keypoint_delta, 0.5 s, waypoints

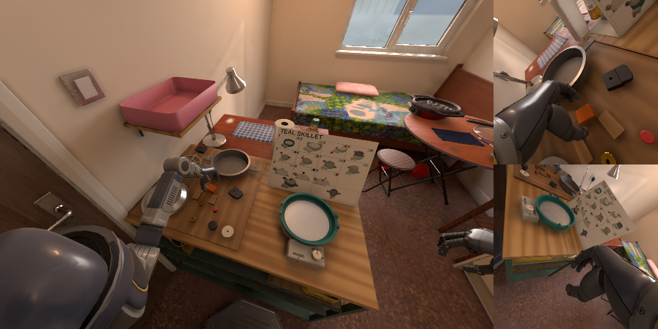R 567 493 142, 0 100 1, -54 -1 84, 34, tips 15 23 124, 24 71 125, 6 72 125, -10 41 66, -21 39 60. L -175 613 503, 0 100 0, -51 0 -86, 63, tips 15 -8 124, 24 -85 126, 6 -86 126, -10 -41 65, -21 -39 60. Base. Camera 675, 0 69 72, 100 0 0

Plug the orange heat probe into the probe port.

R500500500500500500499500499t500500500i500500500m500500500r500500500l500500500 L502531501509501515492500486t500492500i500508500m500510500r500500500l500500499
